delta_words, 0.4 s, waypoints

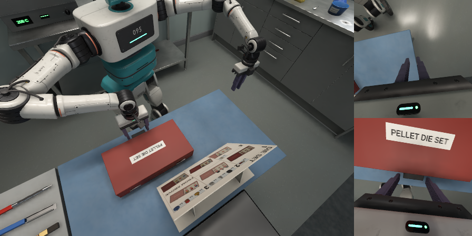R -182 713 386, -2 100 4, -86 0 -51, 90. L 351 670 659, -3 100 -2, 88 4 48, 24. Base. Camera 783, 2 83 55, 100 -2 0

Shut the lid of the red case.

R left 32 up 78 away 1 tipaway 0 L right 0 B500500500
